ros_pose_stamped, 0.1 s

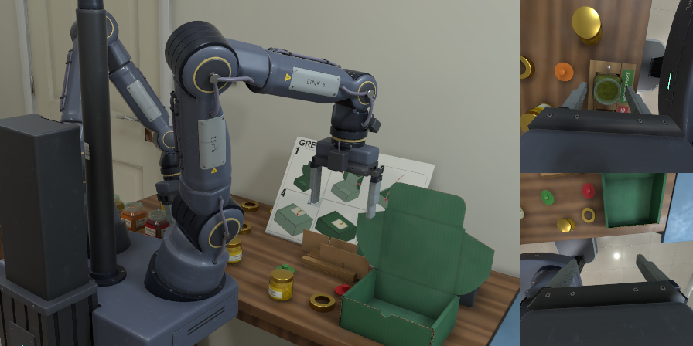R 230 -399 293, 0 0 -100, 0 -100 0, 110. L 308 86 92, 0 -26 -97, -100 -1 0, 72. Base. Camera -708 -857 686, 78 54 -31, 58 -81 4
right_pose: {position: {x: 0.2302, y: -0.3988, z: 0.2926}, orientation: {x: -1.000, y: 0.001, z: 0.001, w: 0.000}}
right_gripper: {position: 0.1100}
left_pose: {position: {x: 0.3079, y: 0.0863, z: 0.0920}, orientation: {x: 0.704, y: -0.698, z: 0.093, w: 0.090}}
left_gripper: {position: 0.0718}
base: {forward: 0.0000, left: 0.0000, turn_left: 0.000}

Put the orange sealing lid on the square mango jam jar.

right_pose: {position: {x: 0.2291, y: -0.3984, z: 0.2930}, orientation: {x: -1.000, y: 0.001, z: 0.000, w: 0.000}}
left_pose: {position: {x: 0.3265, y: 0.0825, z: 0.1257}, orientation: {x: 0.738, y: -0.666, z: 0.078, w: 0.072}}
left_gripper: {position: 0.0358}
